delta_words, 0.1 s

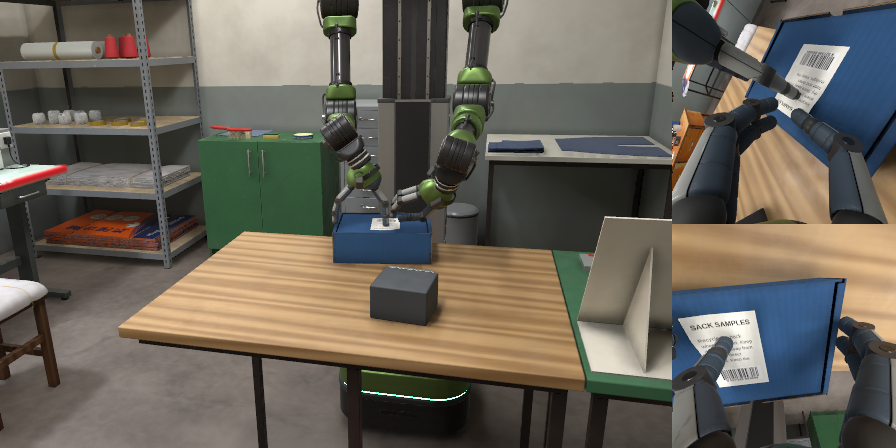R 54 439 1453, -8 100 0, -99 -8 9, 116, tips 0 -67 145, 12 66 146, -12 66 147. L 152 416 1413, -74 55 39, 67 67 32, 14, tips 0 16 146, 12 -15 147, -12 -15 147. Base. Camera 1344, -1 30 96, 100 2 0

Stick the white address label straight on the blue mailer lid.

R left 4 down 7 away 1 tipaway 1 cw 1 tipleft 2 close 15t500513503i500500500 L right 1 up 1 tipaway 0 open 1t500500500i500500500m500500500 B500500500
